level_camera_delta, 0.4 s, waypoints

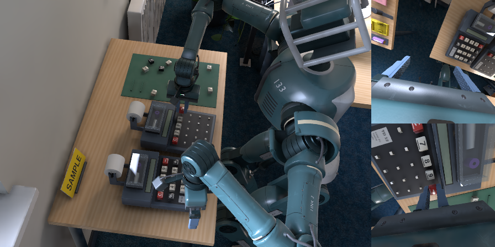R 61 1108 921, 0 100 0, -99 0 17, 17. L 76 897 442, 0 100 0, -4 0 100, 110. Base. Camera 1963, 5 79 61, 100 -7 0

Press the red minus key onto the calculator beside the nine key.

R500517499500500500492 L500500500 B500500500
